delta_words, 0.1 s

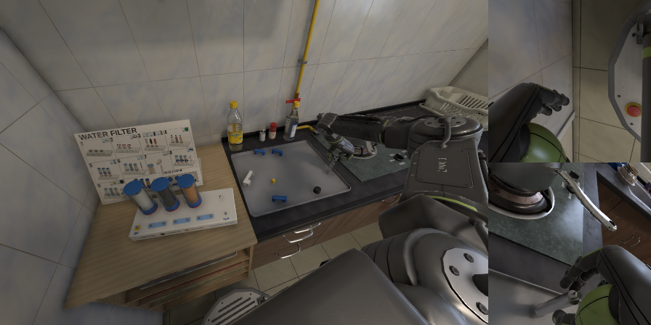R 416 516 539, 2 100 0, 100 -2 5, 27, tips 15 26 125, 24 68 125, 6 68 125, -10 41 66, -21 39 59. L -237 953 -185, 54 61 -59, 70 -71 -10, 96, tips 15 12 123, 21 -106 124, 4 -106 125, -13 -107 122, -28 -104 102. Base. Head -25 45. Camera 1441, 0 71 71, 100 0 0

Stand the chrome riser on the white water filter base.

R right 0 close 9t500505500i500495500m500495500r500500500l501500500 L right 0 B500500500 E501500
